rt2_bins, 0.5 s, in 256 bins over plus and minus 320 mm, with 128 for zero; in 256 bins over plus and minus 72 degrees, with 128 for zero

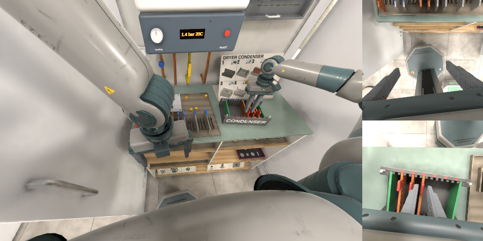R 512 -523 94, -13 4 -99, 28 96 0, 24. L 280 -3 233, 0 0 -100, 0 -100 0, 128. Camera 127 -20 633, 59 -13 -80, -22 -97 0

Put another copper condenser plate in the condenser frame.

0 137 176 137 126 119 132 207 128 128 128 128 128 128 0
